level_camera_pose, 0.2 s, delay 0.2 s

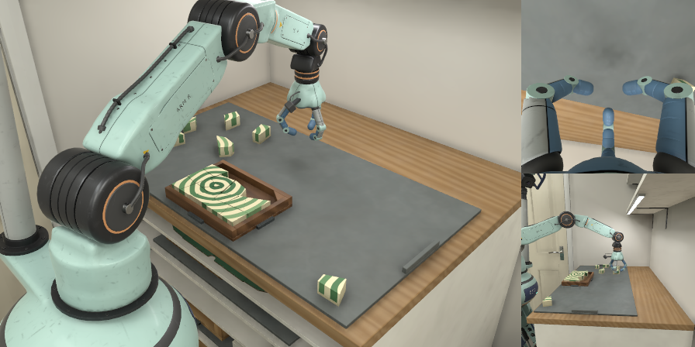R 100 637 1228, 0 100 1, -51 0 86, 46, tips 0 -31 132, 27 15 132, -26 16 133. Base. Camera 1592, -1 52 85, 100 3 0
R525659557500600501449500586046t500500500i500500500m500500500 B500500500

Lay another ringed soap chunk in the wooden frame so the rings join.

B500563499
